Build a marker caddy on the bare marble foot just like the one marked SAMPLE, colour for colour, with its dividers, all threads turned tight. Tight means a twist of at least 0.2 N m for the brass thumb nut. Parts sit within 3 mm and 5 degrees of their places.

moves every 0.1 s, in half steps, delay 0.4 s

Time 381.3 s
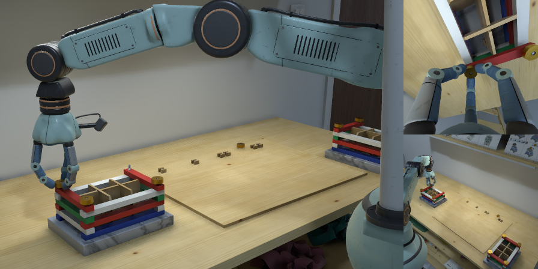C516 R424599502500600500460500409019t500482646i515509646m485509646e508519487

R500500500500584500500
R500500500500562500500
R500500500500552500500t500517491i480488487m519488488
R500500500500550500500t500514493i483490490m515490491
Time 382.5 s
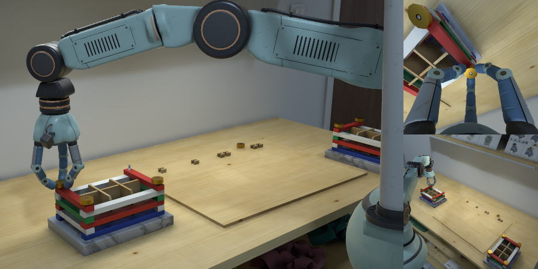C516 R424599502500600500413500549020t500482646i515509646m485509646e508520487

R500500500500552500500i482492491m514487491
R500500500500550500500
R500500500500550500500
R500500500500550500500t500514494i481495491m513485491
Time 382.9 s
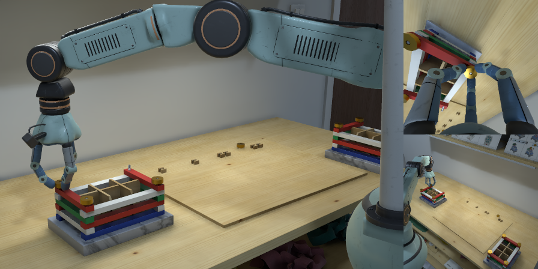C516 R424599502500600500437500578020t500482646i516508646m485510646e508520487

R500500500500550500500t500516493i478494489m515483489
R500500500501548501500t500518492i476493487m517482487
R500500500501536501500t500519490i473492484m519480484
R500500500500524500500m520480485
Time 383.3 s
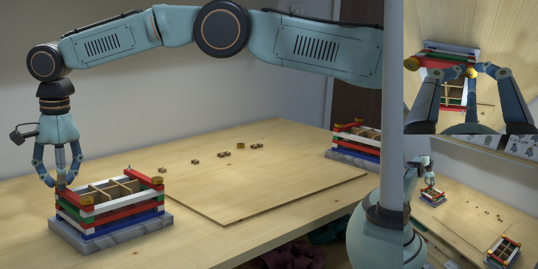C516 R424599502500600500472500596020t500482646i517506646m486511646e508520487

R500500500500518500500i473493484m519480485
R500500500500492500500
hold
hold
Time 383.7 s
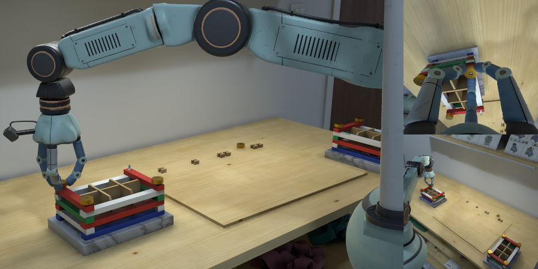C516 R424599502500600500505500600019t500483646i517506646m486511646e508519486

hold
Rt501519490i473493485
R500500500500506500500
R500500500500516500500
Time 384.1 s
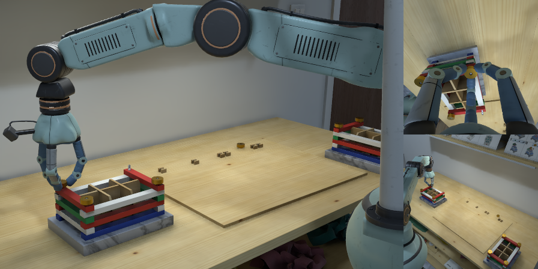C516 R424599502500600500505500600019t500483646i516507646m485510646e508520487

R500500500500522500500
R500500500500522500500
R500500500500524500500
R500500500500524500500
R500500500500524500500
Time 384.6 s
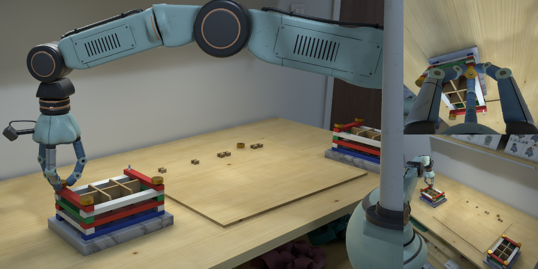C516 R424599502500600500510500599019t500483646i516507646m485510646e508520487

R500500500501524499500t501519490i473494485m519480485
R500500500501520499500
R500500500500514500500
R500500500500510500500
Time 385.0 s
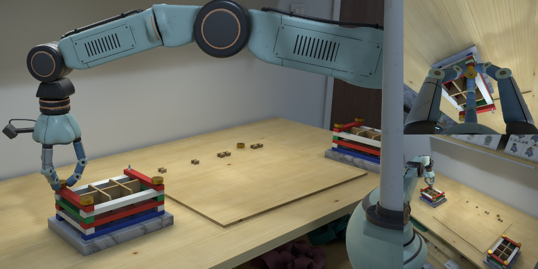C516 R424599502500600500529500596019t500483646i516507646m485510646e508520487

R500500500500508500500
R500500500501510501500
R500500500501510501500
R500500500500508500500t501519490i472495484
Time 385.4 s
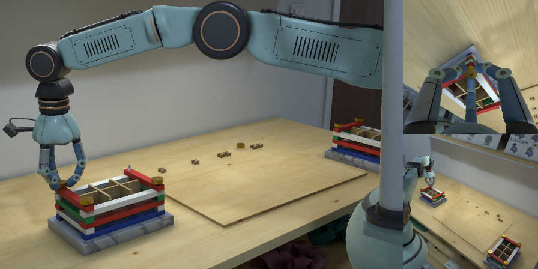C516 R424599502500600500540500592019t500483646i516508646m485510646e507521486

R500500500500508500500
R500500500500510500500
R500500500500510500500
R500500500500496500500
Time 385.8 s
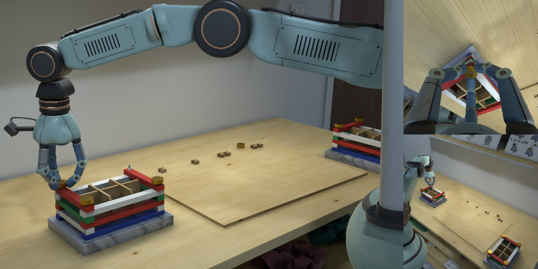C516 R424599502500600501545500589019t500483646i516508646m485510646e508520486

hold
hold
hold
hold
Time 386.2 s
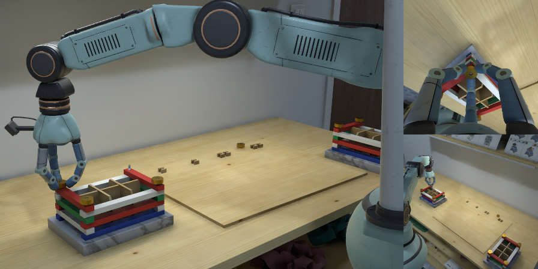C516 R424599502500600500550500587019t500483646i515509646m485510646e508520486

Rt500511495i485495493m512490493
Rt500501500i498499500m501499500
Rt500498500i502501500m498501500
Rt500496500i503502500m497501500
R500500500500502500500t500491499i506504499m493503499
R500500500t500491500i508504500m492503500
Rt500494500i506503500m495502500
Ri503501500
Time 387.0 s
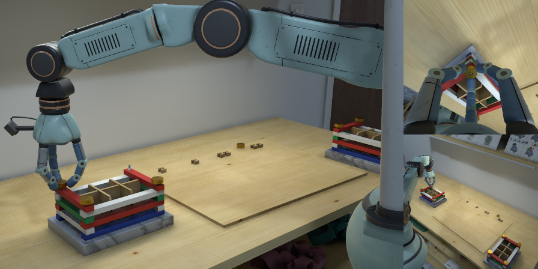C516 R424599502500600500547500588023t500481647i517510647m483511647e508520486

hold
hold
R501490501
R503468503500498500500
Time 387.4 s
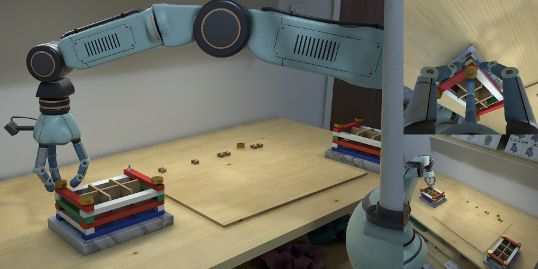C516 R424599502500600500548500588039t500473647i523514646m476513646e508520486

R512458520500488500500
R531464549500468500500
R550476575500452500500
R563484591499442499500
R567492598499436499500
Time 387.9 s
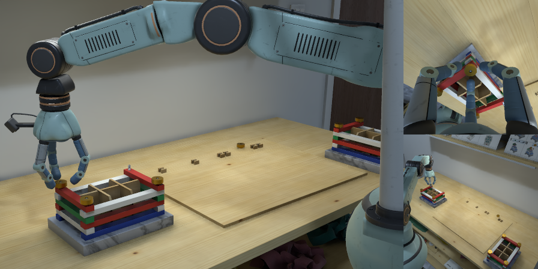C516 R424596502500600500547500588039t500473647i523514646m476513646e508518487

R567496600500434500500
R569498599501434499500
R569498599500434497500
R566500599499436499500
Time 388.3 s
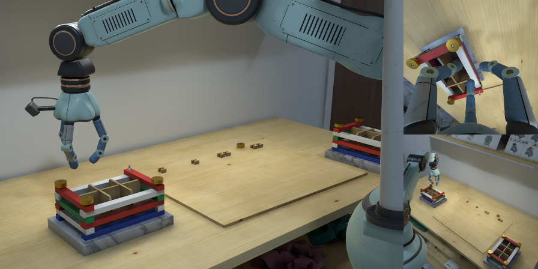C516 R434590517499600500516500599039t500473647i523514646m476513646e514505494

R566500599500436500500
R567500598501436499500
R567500598501436499500
R567500598500434500500
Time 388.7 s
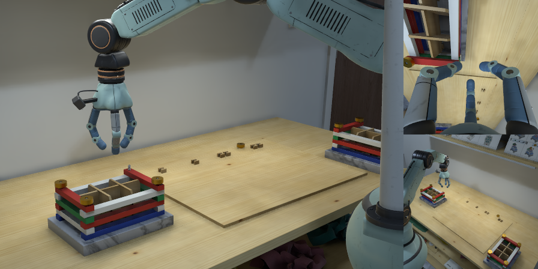C516 R451590541500600500461500592039t500473647i523514646m476513646e524496508

R567500598499434499500
R567500600500436497500
R566500599501436499500
R567500598500434500500
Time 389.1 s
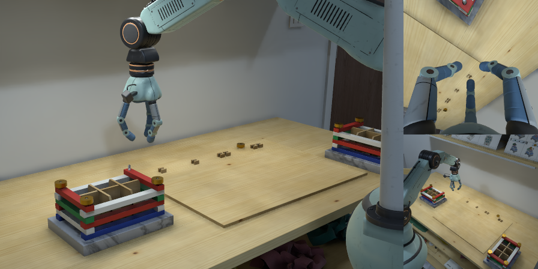C516 R465590563499600500423499563039t500473647i523514646m476513646e532495518

R566500596500436500500
R561502592500440500500
R560502591500440500500
R557506582501444499500
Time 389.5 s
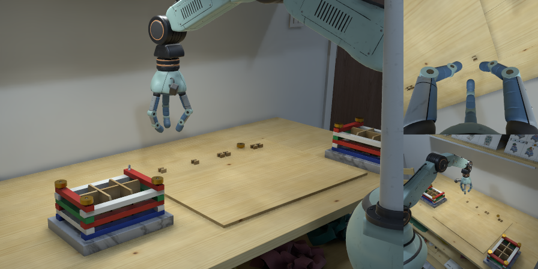C516 R478590582500600500403500525039t500473647i523514646m476513646e537498526

R551508574503452500500
R541508561501462501500
R528512543500472500500
R515512522501484499500
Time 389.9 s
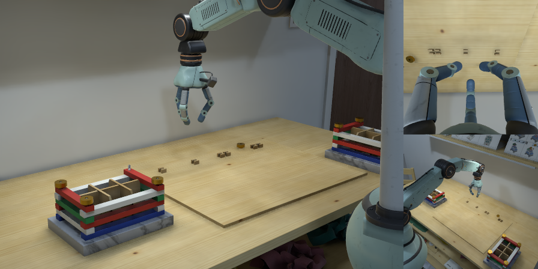C516 R494590605500600499404500473039t500473647i523514646m476513646e545509539

R507508510
R501502501500498500500
hold
hold
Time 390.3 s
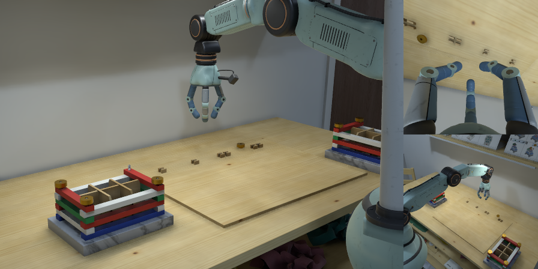C516 R502592616500600500413500450039t500473647i523514646m476513646e548517544

B500499500
B500495500
B500488500
B500482500
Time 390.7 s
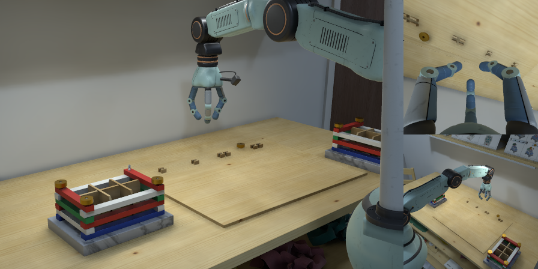C516 R503593617500600500415500447039t500473647i523514646m476513646e548519545

B500477500
B500472501
B499469501
B499467500
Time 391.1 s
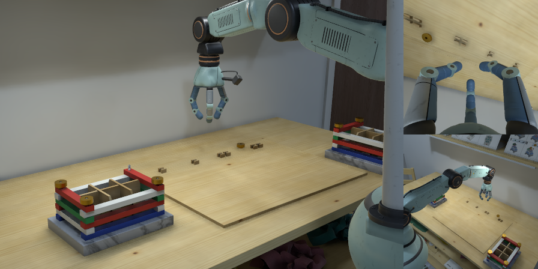C516 R505593619500600500415500447039t500473647i523514646m476513646e550519546

B500465500
B500465500
B500468501
B500470501
